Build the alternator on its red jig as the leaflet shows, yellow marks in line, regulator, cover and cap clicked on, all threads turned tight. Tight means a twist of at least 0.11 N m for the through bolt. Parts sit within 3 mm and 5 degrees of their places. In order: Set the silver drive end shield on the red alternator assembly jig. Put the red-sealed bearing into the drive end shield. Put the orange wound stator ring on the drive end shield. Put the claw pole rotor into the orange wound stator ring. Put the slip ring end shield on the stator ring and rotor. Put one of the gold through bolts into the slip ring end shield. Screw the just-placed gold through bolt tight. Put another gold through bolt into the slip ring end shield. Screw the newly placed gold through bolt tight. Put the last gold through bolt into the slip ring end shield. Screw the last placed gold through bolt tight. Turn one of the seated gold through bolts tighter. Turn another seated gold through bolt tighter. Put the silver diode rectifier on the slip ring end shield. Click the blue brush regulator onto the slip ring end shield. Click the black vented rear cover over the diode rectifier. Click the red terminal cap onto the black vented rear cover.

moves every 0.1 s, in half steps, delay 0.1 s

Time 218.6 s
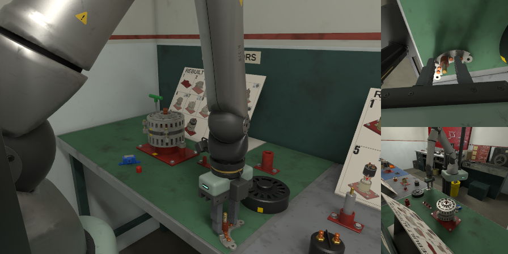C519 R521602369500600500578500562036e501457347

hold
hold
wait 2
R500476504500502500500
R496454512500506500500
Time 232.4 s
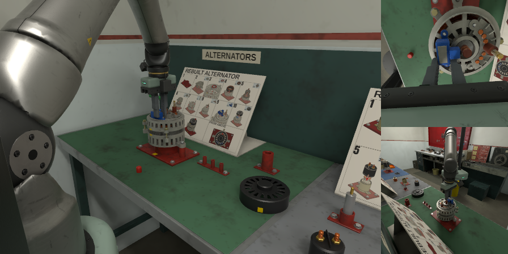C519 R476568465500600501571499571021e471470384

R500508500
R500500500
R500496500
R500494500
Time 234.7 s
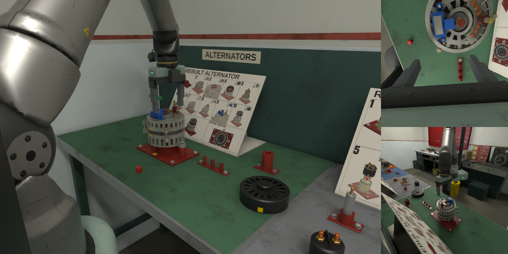C519 R486560457500600501573500568090e473463377

R582526428500510500500
R587528424500510500500
R584526423500510500500
R584528423500510500500
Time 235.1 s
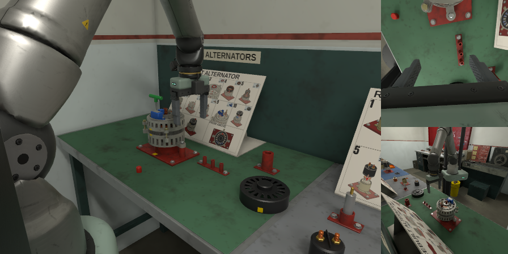C519 R504566440500600500578500563090e480459369

R585528425499510498500
R585528425497508499500
R583526426498508501500
R584528423500510500500
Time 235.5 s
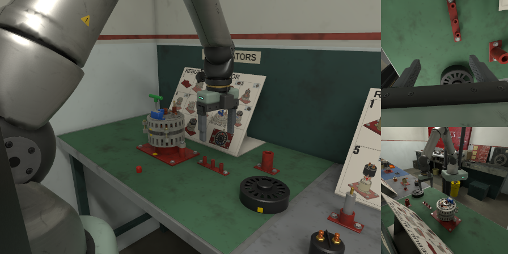C519 R525573421500600500582500557090e490458360

R585528425500510500500
R581526426500510500500
R577524432500508500500
R561518447500506500500
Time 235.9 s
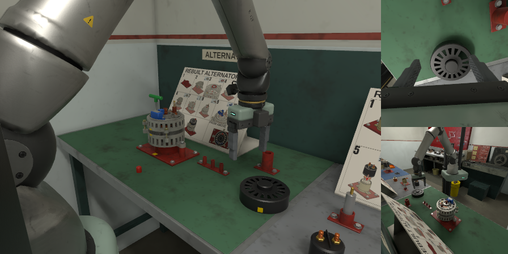C519 R541578407500600500586500551090e497459356

R540514465500506500500
R519506482
hold
R500500500
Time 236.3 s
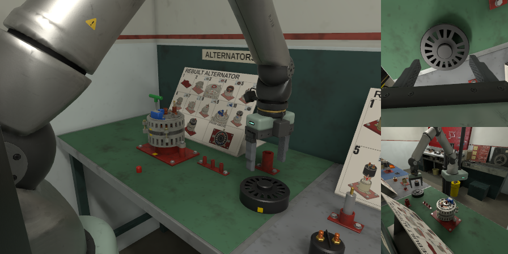C519 R549581400500600500588500548090e502461353

hold
R500504500499500498462
R500520500
R500540500
R502552499
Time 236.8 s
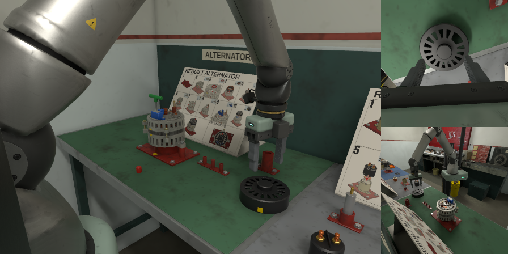C519 R549583400501600500588499548057e502461354

R502552499
R502544499
R500532500
R500518500
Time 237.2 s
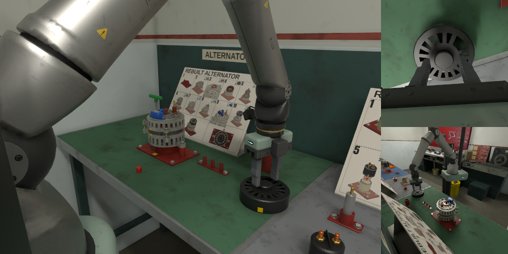C519 R549594400500600500588500548052e507468358

R500506500
hold
R500498500500500500460
R500500500500500500460
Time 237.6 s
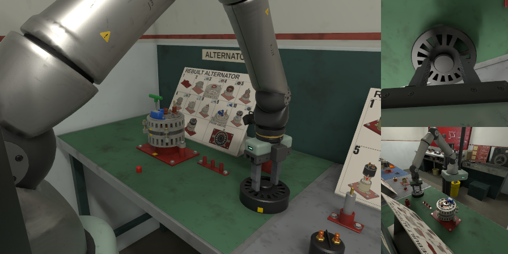C519 R549596400501600500588500548052e507468358

R500500500500500500460
R500500500500500500490
R500500500500500500490
R500500500500500500490
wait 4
R497476503
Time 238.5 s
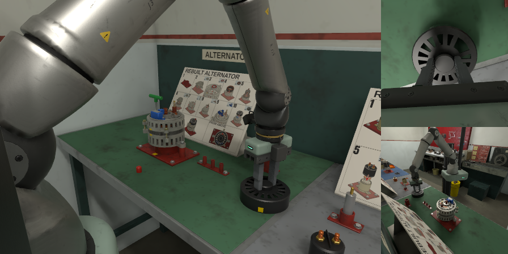C519 R549596400500600500588500548036e507468358

R489452511
R475448524500504500500
R461454543500508500500
R444452562500510500500
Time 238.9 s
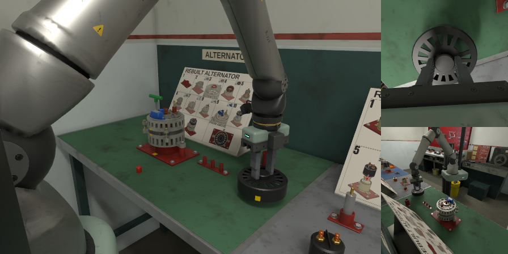C519 R546588403500600500588500547036e503464357

R431446573500512500500
R425444580500512500500
R424442582500512500500
R422442583500514500500
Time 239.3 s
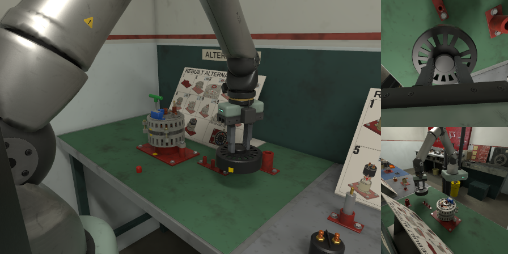C519 R532576418501600500592499539036e491459362

R423442585501514502500
R424444582501512502500
R426444581500512500500
R424444582500514500500
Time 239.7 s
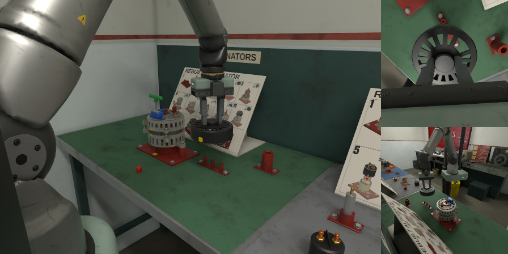C519 R515563437500600500596500529036e481458367

R424444582500514500500
R424444582500512500500
R422448583500512500500
R423462580502514499500
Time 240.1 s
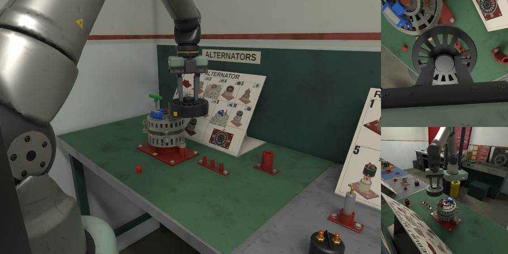C519 R498550455500600499598500519036e473461374

R430478576502512499500
R442502562501510502500
R458526546501508502500
R478540526
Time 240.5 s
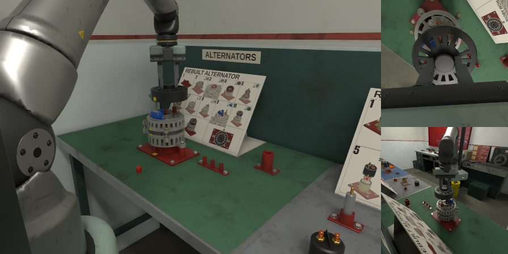C519 R482546472500600499600500510036e466469385

R491542510
R499528503
hold
hold
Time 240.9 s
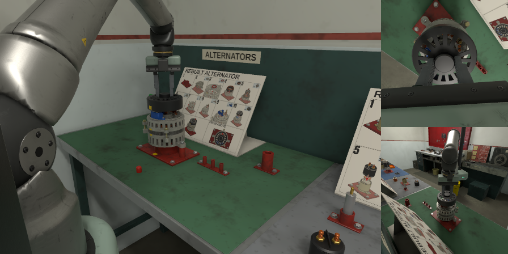C519 R479554475500600500600500508036e465474389

hold
hold
R500504500
R500508500
R500510500
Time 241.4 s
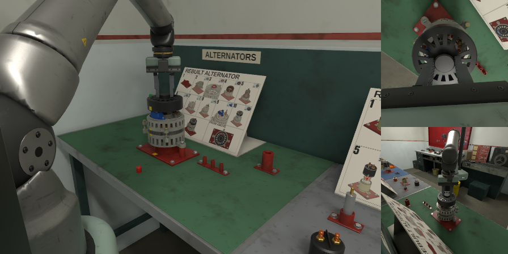C519 R479554475500600500600500508036e465474389

R500510500
R500512500
R500512500
R500510500
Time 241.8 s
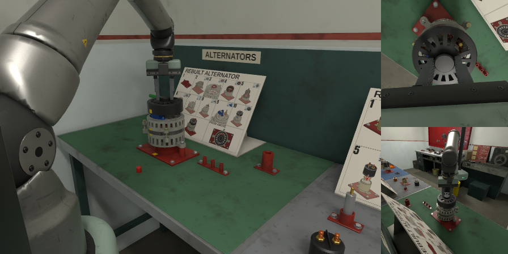C519 R479557475500600500600500508036e465474389

R500510500e507504502
R500510500
R500510500
R500510500
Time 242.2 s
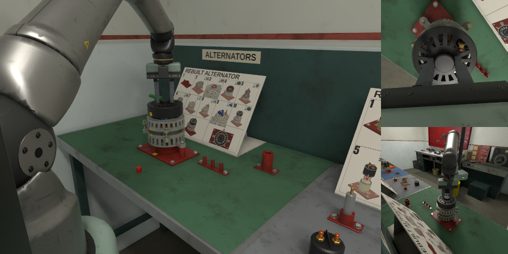C519 R479559475500600500600500509036e466475390

R500512500
R502512499
R500510500
hold
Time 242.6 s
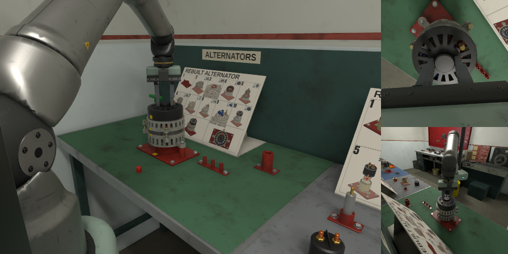C519 R479561475500600500600500508036e466476390

hold
R500508500
R500512500
R500516500
R500520500
R499522498
R499524498497502499500
hold
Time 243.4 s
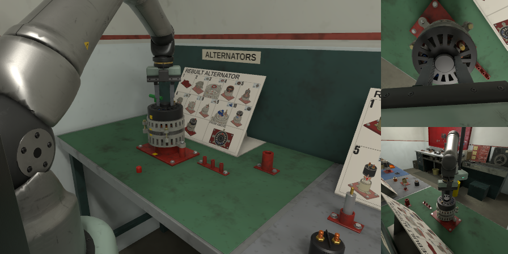C519 R479561475500600501600500508036e466476390

hold
R499516498
R499508498
R499502498
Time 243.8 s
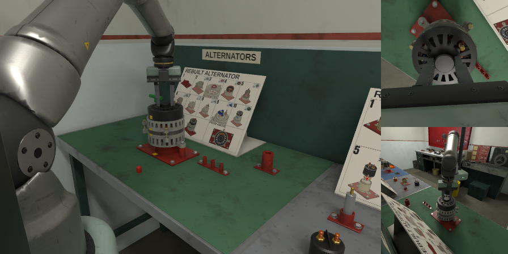C519 R479562475500600500600500508036e466476390

R499496498
R499494498
hold
hold
R500498500500500500500
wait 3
R499500498500500500516
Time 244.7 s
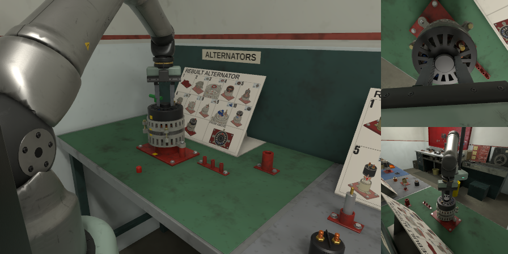C519 R479562475500600500600500508036e466476390

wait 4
R500500500
hold
hold
R499474498
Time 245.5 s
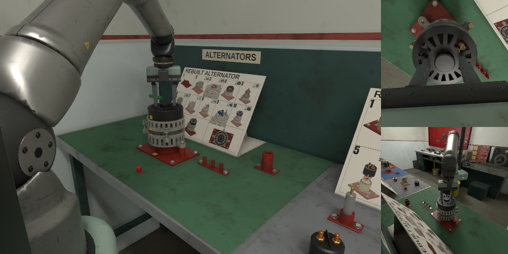C519 R479562475500600500600500508052e466476390

R496452495500502500508
R489458476500504500500
R480482458500506500500
R470502437500508500500
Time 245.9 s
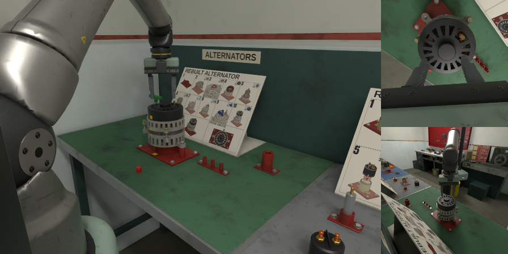C519 R478554472500600500600500506060e465472387

R461516421500510500500
R462532422500510500500
R467548431500510500500
R471570440498508501500
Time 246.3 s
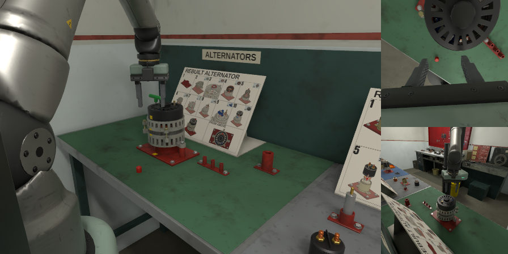C519 R470559455500600500600500499060e461460376

R472588444498506501500
R475598445500506500500
R475596445500508500500
R479576455500506500500
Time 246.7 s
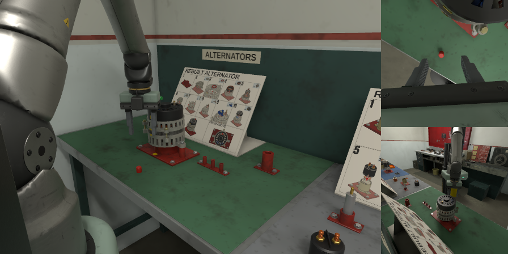C519 R464579443500600500600500493060e459459376

R486552469500504500500
R494526483
hold
hold
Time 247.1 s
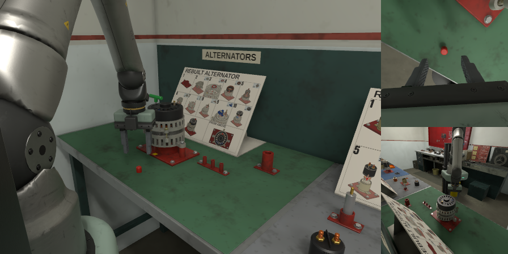C519 R461589437500600500600500490060e457461378

hold
R498522501500500500474
R498544501
R500552500
R500548500
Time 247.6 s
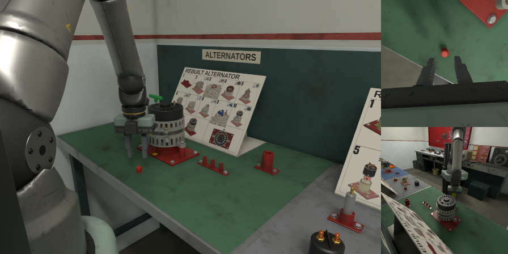C519 R461594437500600500600500490034e457464381

R500542500
R500534500
R500518500
hold
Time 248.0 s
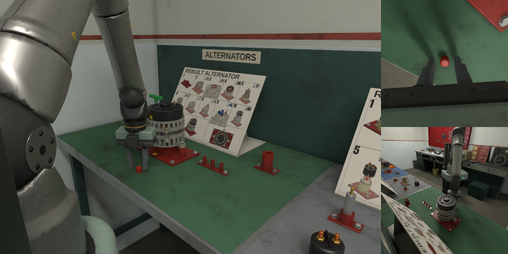C519 R461603437500600500600500490034e457470386

R500500500
R500500500500500500466
hold
hold
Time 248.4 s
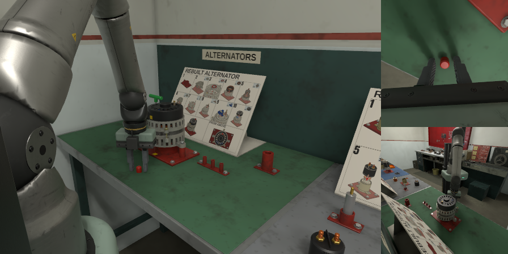C519 R461604437500600500600500490019e457470387

hold
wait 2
R503474501
R505446507
R510424520500502500500
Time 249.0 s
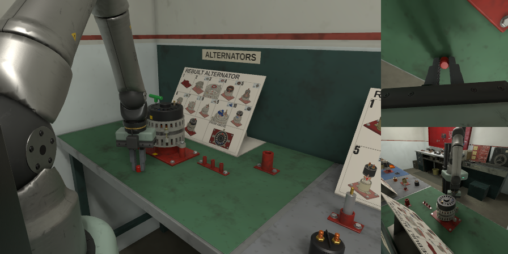C519 R461602437500600500600500490016e457469385

R516412532500504500500
R524404540500504500500
R525398544500506500500
R527398548500506500500
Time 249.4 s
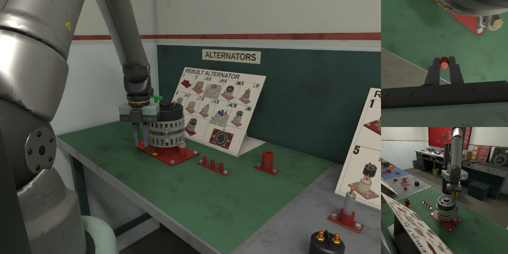C519 R465582444500600500599500488016e458461378

R526402546500504500500
R526416546498504501500
R524434547500506500500
R530454557500508500500
